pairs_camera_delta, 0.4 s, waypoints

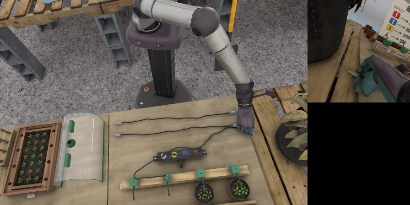R 466 128 968, 33 57 76, -16 82 -55, 6, tips 17 32 106, 18 63 108, 6 43 74, -10 40 66, -21 39 60. Base. Camera 958, -11 -48 -87

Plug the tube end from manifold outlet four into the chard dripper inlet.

position x=+3 y=+7 z=+8 rotation rx=-0.2 ry=+0.0 rz=+0.4 grip=-6 thumb thumb_x=+0 thumb_y=+3 thumb_z=+0 index index_x=+1 index_y=-8 index_z=+0 middle middle_x=+0 middle_y=+0 middle_z=+1 ring ring_x=+0 ring_y=+0 ring_z=+0 little little_x=+1 little_y=+0 little_z=+0 | base forward=+0 left=+0 turn_left=+0.0
